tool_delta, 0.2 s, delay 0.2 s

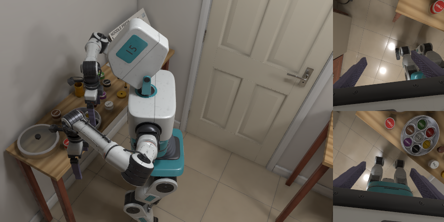R -247 1040 968, 0 100 0, -1 0 100, 128. L -261 1064 704, 0 100 0, -1 0 100, 128. Base. Camera 1305, 6 72 69, 100 -9 0

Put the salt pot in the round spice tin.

R500500500500500500500 L500500500500500500500 B500500389
